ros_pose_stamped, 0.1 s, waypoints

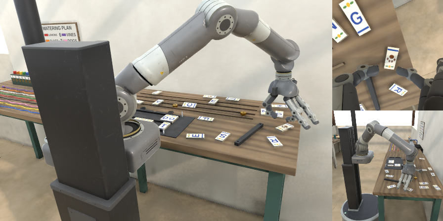R 564 -447 905, -4 -6 -100, -44 -89 7, 40, tips 0 -33 158, 30 124 157, 0 31 161, -30 122 159. Base. Camera -522 -505 1382, 80 46 -38, 47 -88 -6
pose: {position: {x: 0.5636, y: -0.4466, z: 0.9050}, orientation: {x: 0.973, y: -0.228, z: -0.012, w: 0.032}}
gripper: {position: 0.0404}
thumb: {thumb_x: 0.0000, thumb_y: -0.0327, thumb_z: 0.1582}
index: {index_x: 0.0303, index_y: 0.1243, index_z: 0.1570}
middle: {middle_x: 0.0000, middle_y: 0.0310, middle_z: 0.1606}
ring: {ring_x: -0.0303, ring_y: 0.1225, ring_z: 0.1590}
base: {forward: 0.0000, left: 0.0000, turn_left: 0.000}

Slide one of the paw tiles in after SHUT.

pose: {position: {x: 0.5678, y: -0.4629, z: 0.8874}, orientation: {x: 0.957, y: -0.289, z: -0.010, w: 0.036}}
gripper: {position: 0.0403}
thumb: {thumb_x: 0.0000, thumb_y: -0.0329, thumb_z: 0.1580}
middle: {middle_x: 0.0000, middle_y: 0.0311, middle_z: 0.1605}
ring: {ring_x: -0.0303, ring_y: 0.1259, ring_z: 0.1556}
